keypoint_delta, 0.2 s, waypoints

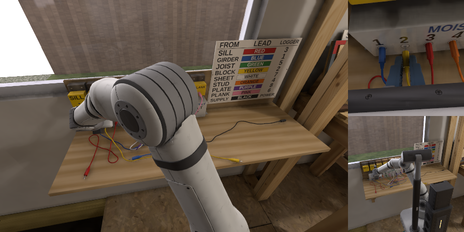R -312 462 533, -12 71 70, 99 0 17, 11. Base. Head -9 38. Camera 512, 0 61 79, 100 0 0

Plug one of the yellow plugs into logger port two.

R499500508511500502489500498 B500500500
